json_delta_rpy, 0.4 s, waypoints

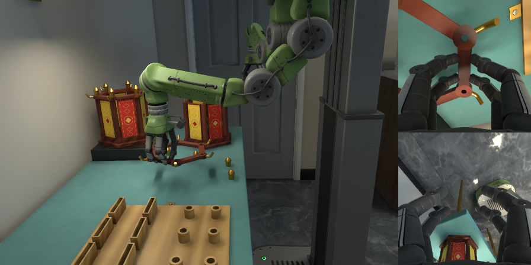R 152 -615 191, 0 0 -100, -90 43 0, 51, tips 18 -33 147, 18 33 147, -18 32 146, -18 -32 146. L 491 173 84, 0 0 -100, 39 92 0, 13, tips 18 14 145, 18 -15 146, -18 -15 145, -18 14 145. Base. Camera 264 1043 455, 12 -94 -31, -99 -10 -6

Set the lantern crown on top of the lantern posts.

{"right": {"position": {"x": 0.1, "y": -0.2, "z": -0.2}, "rotation": {"roll": -0.1, "pitch": 0.0, "yaw": 0.0}, "thumb": {"thumb_x": 0.0, "thumb_y": -0.5, "thumb_z": 0.0}, "index": {"index_x": 0.0, "index_y": -0.1, "index_z": 0.0}, "middle": {"middle_x": 0.0, "middle_y": -0.1, "middle_z": -0.1}, "ring": {"ring_x": 0.0, "ring_y": -0.4, "ring_z": -0.1}}, "left": {"position": {"x": -15.6, "y": -106.0, "z": 112.9}, "rotation": {"roll": -0.3, "pitch": 0.5, "yaw": -2.7}, "grip": 0.00, "thumb": {"thumb_x": 0.0, "thumb_y": -30.3, "thumb_z": -17.5}, "index": {"index_x": 0.0, "index_y": 42.7, "index_z": -28.5}, "middle": {"middle_x": 0.0, "middle_y": 41.5, "middle_z": -28.3}, "ring": {"ring_x": 0.0, "ring_y": -41.0, "ring_z": -27.0}}, "base": {"forward": -0.1, "left": -0.1, "turn_left": 0.0}}
